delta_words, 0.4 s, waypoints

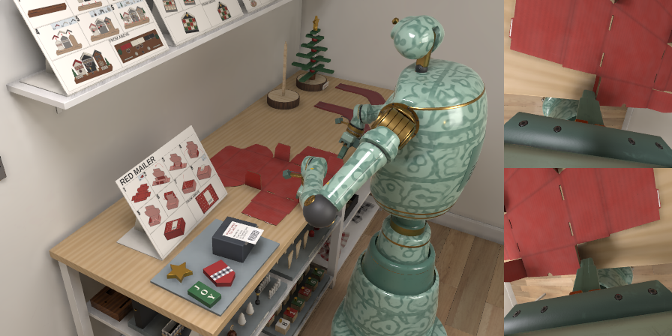R 366 1085 1767, -39 91 -16, 49 35 80, 0. L 201 1084 1486, -5 91 42, 47 -35 81, 0. Base. Camera 1143, 0 54 84, 100 -1 0

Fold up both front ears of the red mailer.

R left 24 up 8 near 39 tipaway 14 tipright 8 L right 24 up 7 away 41 tipnear 14 tipleft 8 B500500500
